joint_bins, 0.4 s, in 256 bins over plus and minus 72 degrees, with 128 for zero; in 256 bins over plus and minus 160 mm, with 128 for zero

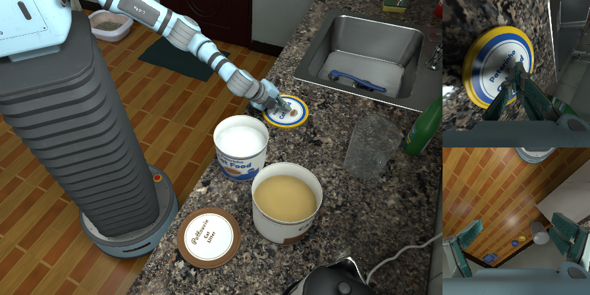R joints 70 0 46 0 -115 0, 553 -212 1126, 0 0 -100, 0 100 0, 120. L joints 8 49 60 4 -70 -3, 282 702 938, -7 70 -71, -8 71 70, 0. Torso joints 488. Camera 976 303 1713, -60 15 -78, 30 95 -6

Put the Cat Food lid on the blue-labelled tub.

128 128 128 128 128 128 255 113 131 145 132 121 139 0 128
